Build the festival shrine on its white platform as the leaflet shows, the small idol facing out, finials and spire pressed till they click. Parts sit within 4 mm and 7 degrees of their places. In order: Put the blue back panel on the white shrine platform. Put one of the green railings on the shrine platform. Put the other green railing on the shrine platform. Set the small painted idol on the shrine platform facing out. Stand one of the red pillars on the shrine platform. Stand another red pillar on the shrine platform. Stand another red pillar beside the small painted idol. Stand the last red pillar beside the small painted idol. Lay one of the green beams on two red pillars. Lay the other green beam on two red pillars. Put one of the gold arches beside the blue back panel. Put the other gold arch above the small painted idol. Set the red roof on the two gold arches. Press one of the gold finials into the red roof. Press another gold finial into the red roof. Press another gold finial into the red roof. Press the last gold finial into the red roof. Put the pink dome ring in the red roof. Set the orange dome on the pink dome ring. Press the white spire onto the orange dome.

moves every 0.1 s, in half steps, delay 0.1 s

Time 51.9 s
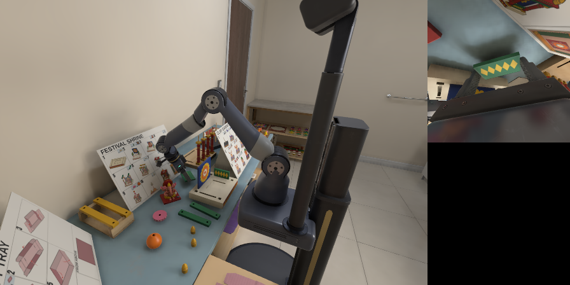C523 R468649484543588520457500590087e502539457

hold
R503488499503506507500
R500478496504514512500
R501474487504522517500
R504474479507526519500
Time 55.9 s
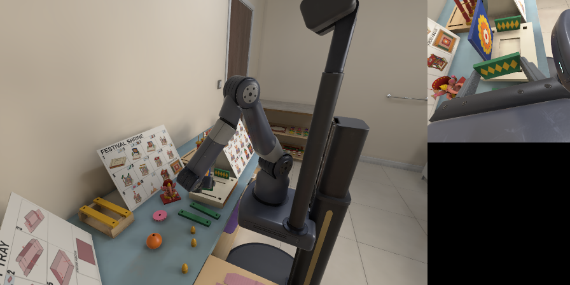C523 R492630442517560578598496482087e524523417

R520528513519528500500
R511534505513520498500
R506532501507512500500
R503520502
hold
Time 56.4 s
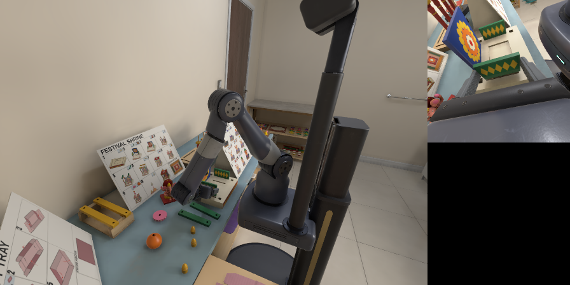C523 R498638444536547581592500460087e511534413

R502500501
hold
hold
hold
R501500503
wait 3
R500504504501502498500
R499510506
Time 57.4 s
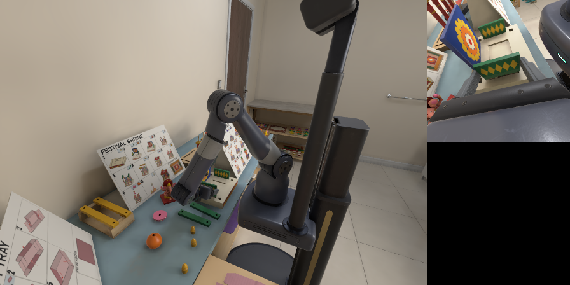C523 R497639445535547581592500460087e511534413

R498514503
R500516500
R502516501
R502516501
hold
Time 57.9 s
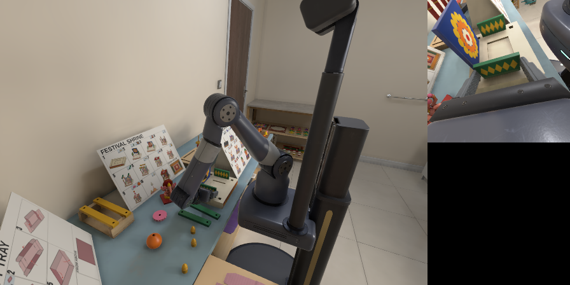C523 R497642445536546581591499459087e507538412

R502502501
hold
hold
R502500501500500500511
hold
hold
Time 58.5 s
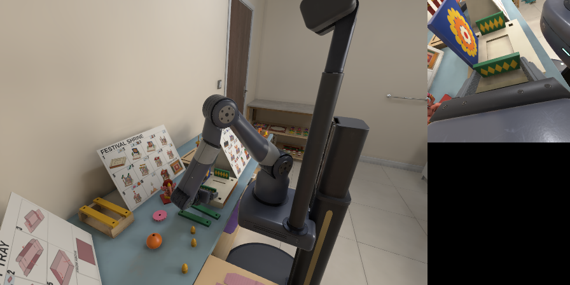C523 R497644445536546581591500459088e507539412

hold
R502486501
R502464501
R494454501494496501500
R483458504489488503500
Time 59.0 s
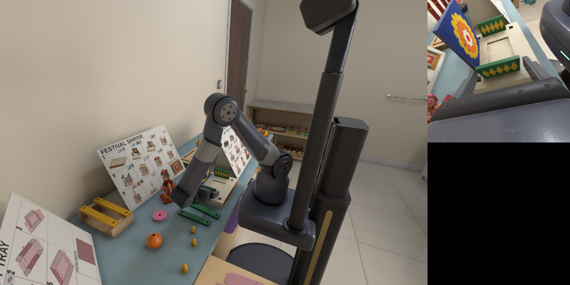C523 R497640445536546581591500459098e509536413

R472468506482484503500
R465478507476480504500
R461482506474476505500
R462484505474478505500
R462484505474478505503
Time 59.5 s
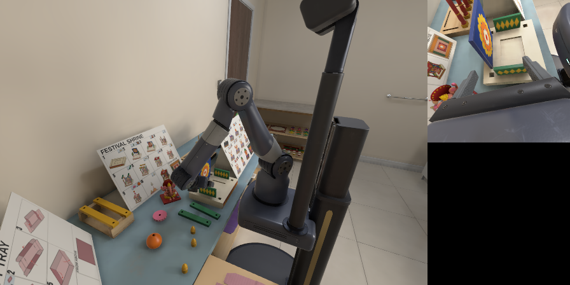C523 R489632446522562575597496475098e520525420

R462486505474476505500
R462486505474476505500
R462486505472478506500
R462488505472478506500
R463490503475478503500
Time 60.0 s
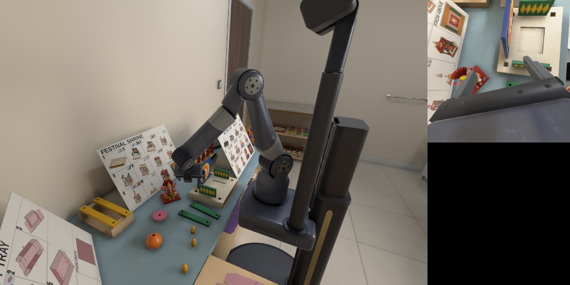C523 R478629447504580560600497497101e529518428

R463490503474478500500
R462490505472476496500
R462490505474476493500
R463492503475478491500
R464494501474478493500
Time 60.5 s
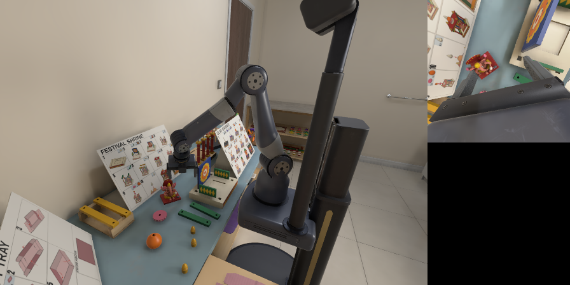C523 R467626448495593537598497519101e533515435

R463494503474476493500
R463496503474476493500
R465496504474478493500
R467500503476478492500
R470510503478480493500
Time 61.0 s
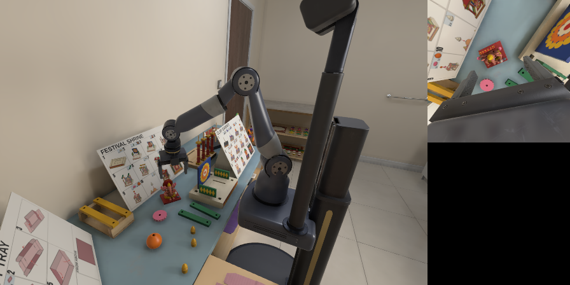C523 R457625448497599512591498541101e528517441

R478526501483486497500
R492542502
R500538500
R503518499500500500500
hold
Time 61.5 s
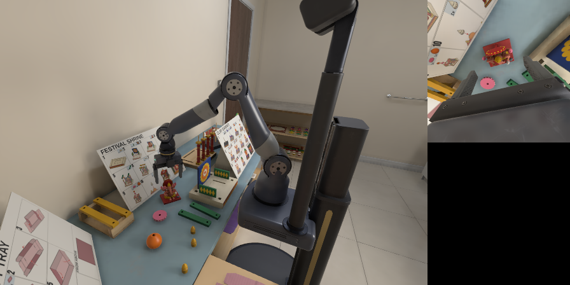C523 R452633449500600500587500550101e519522444

hold
hold
hold
R501522503
R501548503501498498500
R501564503
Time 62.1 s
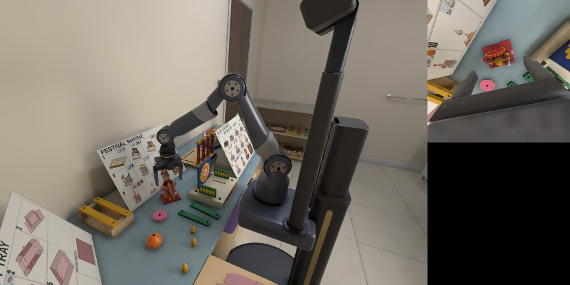C523 R452637449500600500586500550101e518523444

R502568501
R503564502
R502554501
R502540501
R502526501
